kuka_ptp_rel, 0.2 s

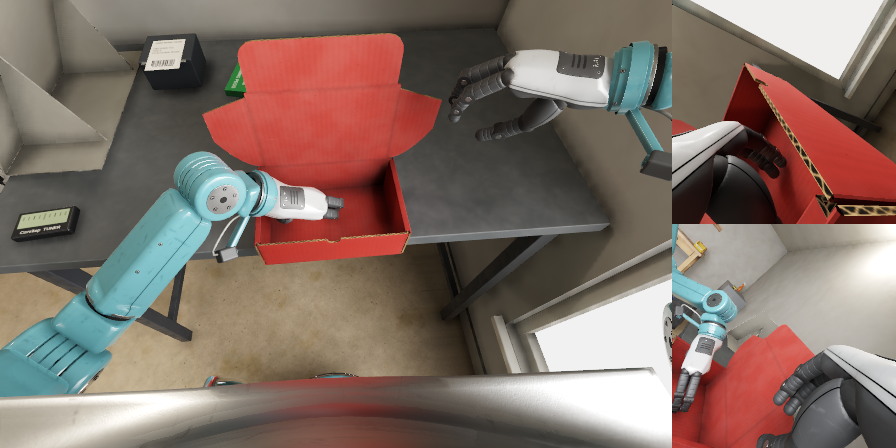R joints 26 36 4 121 88 -78 -33, 442 -193 1077, 28 42 -87, 33 80 49, 32, tips 15 23 124, 21 70 125, 4 71 126. L joints 27 20 -39 111 41 -70 -48, 439 36 866, 39 -1 -92, -4 100 -3, 72, tips 12 -3 124, 19 -93 125, 4 -88 125. Torso joints 329. Base. Camera 126 -3 1369, 50 -2 -86, -4 -100 0

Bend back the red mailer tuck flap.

R: PTP_REL {A1 1.77, A2 -0.11, A3 1.14, A4 -2.67, A5 3.01, A6 -0.45, A7 6.08}
R: GRIP(32.8)
L: GRIP(57.1)
